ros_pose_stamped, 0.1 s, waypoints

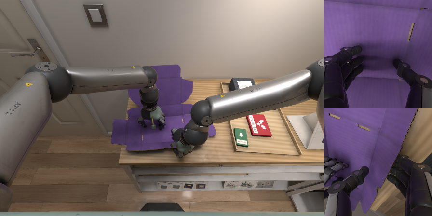R 426 -68 849, 29 15 -95, -84 -43 -33, 34, tips 0 -27 145, 23 28 147, 0 25 147, -23 25 146. L 541 49 821, 0 -1 -100, -9 100 -1, 59, tips 0 39 145, 23 -38 147, 0 -37 147, -23 -38 147. Base. Head 0 53. Camera 126 0 1506, 60 0 -80, 0 -100 0
right_pose: {position: {x: 0.4261, y: -0.0680, z: 0.8488}, orientation: {x: -0.843, y: 0.513, z: -0.084, w: 0.142}}
right_gripper: {position: 0.0341}
right_thumb: {thumb_x: 0.0000, thumb_y: -0.0269, thumb_z: 0.1449}
right_index: {index_x: 0.0230, index_y: 0.0275, index_z: 0.1472}
right_middle: {middle_x: 0.0000, middle_y: 0.0249, middle_z: 0.1470}
right_ring: {ring_x: -0.0230, ring_y: 0.0250, ring_z: 0.1464}
left_pose: {position: {x: 0.5410, y: 0.0486, z: 0.8205}, orientation: {x: 0.046, y: -0.999, z: 0.003, w: 0.002}}
left_gripper: {position: 0.0588}
left_thumb: {thumb_x: 0.0000, thumb_y: 0.0391, thumb_z: 0.1452}
left_index: {index_x: 0.0230, index_y: -0.0385, index_z: 0.1468}
left_middle: {middle_x: 0.0000, middle_y: -0.0375, middle_z: 0.1467}
left_ring: {ring_x: -0.0230, ring_y: -0.0375, ring_z: 0.1467}
base: {forward: 0.0000, left: 0.0000, turn_left: 0.000}
head: {pan: 0.000, tilt: 0.920}

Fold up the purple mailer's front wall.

right_pose: {position: {x: 0.4461, y: -0.0680, z: 0.8588}, orientation: {x: -0.846, y: 0.515, z: -0.070, w: 0.119}}
right_thumb: {thumb_x: 0.0000, thumb_y: -0.0270, thumb_z: 0.1449}
right_index: {index_x: 0.0230, index_y: 0.0246, index_z: 0.1467}
right_middle: {middle_x: 0.0000, middle_y: 0.0250, middle_z: 0.1469}
right_ring: {ring_x: -0.0230, ring_y: 0.0251, ring_z: 0.1464}
left_pose: {position: {x: 0.5409, y: 0.0494, z: 0.8101}, orientation: {x: 0.045, y: -0.999, z: -0.003, w: 0.004}}
left_gripper: {position: 0.0633}
left_thumb: {thumb_x: 0.0000, thumb_y: 0.0404, thumb_z: 0.1451}
left_index: {index_x: 0.0230, index_y: -0.0391, index_z: 0.1469}
left_middle: {middle_x: 0.0000, middle_y: -0.0429, middle_z: 0.1477}
left_ring: {ring_x: -0.0230, ring_y: -0.0430, ring_z: 0.1476}
base: {forward: -0.0001, left: -0.0003, turn_left: 0.000}
head: {pan: 0.003, tilt: 0.920}
